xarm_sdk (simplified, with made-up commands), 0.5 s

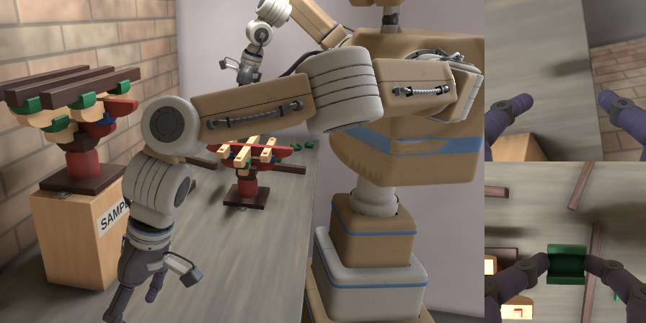R 375 -198 202, 26 -8 -96, -28 -96 0, 26, tips 0 -21 145, 0 22 146. L 543 456 62, 24 -11 -97, 43 90 0, 58, tips 0 38 146, 0 -37 146. Base. Camera 402 909 487, -4 -93 -37, -100 4 1
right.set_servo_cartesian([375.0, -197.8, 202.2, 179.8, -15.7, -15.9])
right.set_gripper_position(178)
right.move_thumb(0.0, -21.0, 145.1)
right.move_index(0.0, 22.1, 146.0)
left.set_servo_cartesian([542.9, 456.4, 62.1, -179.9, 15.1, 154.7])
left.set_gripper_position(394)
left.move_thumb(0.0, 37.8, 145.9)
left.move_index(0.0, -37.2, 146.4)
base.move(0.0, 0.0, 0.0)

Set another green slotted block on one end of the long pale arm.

right.set_servo_cartesian([320.1, -126.7, 198.5, 180.1, -15.2, -14.8])
right.set_gripper_position(78)
right.move_thumb(0.0, 6.2, 132.1)
right.move_index(0.0, -17.8, 124.7)
left.set_servo_cartesian([543.1, 456.5, 61.9, -180.0, 15.1, 154.7])
left.set_gripper_position(396)
left.move_thumb(0.0, 38.0, 145.9)
left.move_index(0.0, -37.5, 146.4)
